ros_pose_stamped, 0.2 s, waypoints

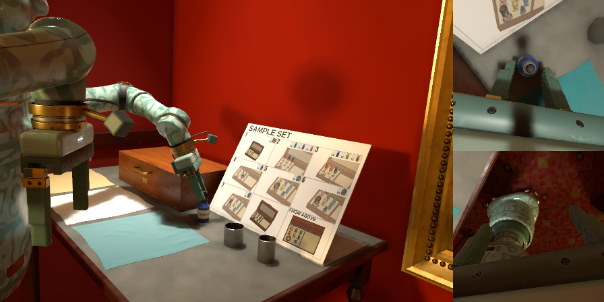R 352 -213 1008, 0 0 -100, 0 -100 0, 110. L 512 307 882, 40 -4 -92, -10 -100 0, 38. Base. Camera 557 -681 1200, 2 98 -19, 100 -1 5
right_pose: {position: {x: 0.3518, y: -0.2133, z: 1.0085}, orientation: {x: -1.000, y: 0.000, z: 0.001, w: 0.000}}
right_gripper: {position: 0.1100}
left_pose: {position: {x: 0.5115, y: 0.3074, z: 0.8816}, orientation: {x: 0.978, y: -0.046, z: 0.205, w: 0.012}}
left_gripper: {position: 0.0379}
base: {forward: 0.0000, left: 0.0000, turn_left: 0.000}

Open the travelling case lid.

right_pose: {position: {x: 0.3517, y: -0.2133, z: 1.0087}, orientation: {x: -1.000, y: 0.000, z: 0.001, w: 0.000}}
left_pose: {position: {x: 0.5013, y: 0.3113, z: 0.9130}, orientation: {x: 0.978, y: -0.046, z: 0.205, w: 0.012}}
left_gripper: {position: 0.0409}
